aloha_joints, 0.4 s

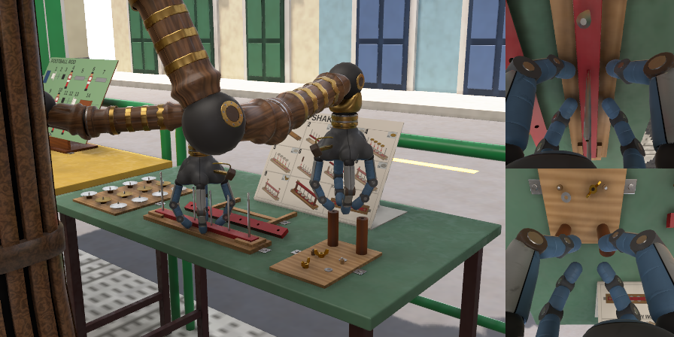R joints 90 24 -89 101 25 -100 -41, 537 -423 113, 0 0 -100, 71 70 0, 39, tips 0 -30 179, 29 0 179, 0 29 179, -29 0 179. L joints 46 8 -96 94 8 -93 95, 419 -69 22, 0 -1 -100, -72 -70 1, 64, tips 0 43 179, 39 0 179, 0 -40 178, -40 0 178. Torso joints 616. Base. Camera -557 -1135 520, 72 65 -24, 67 -74 -2
[0.800, 0.135, -1.672, 1.644, 0.141, -1.617, 1.655, 0.33, 0.000, 0.043, 0.179, 0.039, 0.000, 0.179, 0.000, -0.040, 0.178, -0.040, 0.000, 0.178, 1.574, 0.424, -1.547, 1.762, 0.431, -1.753, -0.722, 0.20, 0.000, -0.030, 0.179, 0.029, 0.000, 0.179, 0.000, 0.029, 0.179, -0.029, 0.000, 0.179, 0.616, 0.000, 0.000, 0.000]

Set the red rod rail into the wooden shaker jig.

[0.809, 0.136, -1.673, 1.698, 0.143, -1.671, 1.655, 0.09, 0.000, 0.023, 0.171, 0.012, 0.000, 0.167, 0.000, -0.014, 0.167, -0.014, 0.000, 0.167, 1.575, 0.424, -1.547, 1.763, 0.431, -1.754, -0.722, 0.20, 0.000, -0.030, 0.179, 0.030, 0.000, 0.179, 0.000, 0.030, 0.179, -0.030, 0.000, 0.179, 0.616, 0.000, 0.000, 0.000]
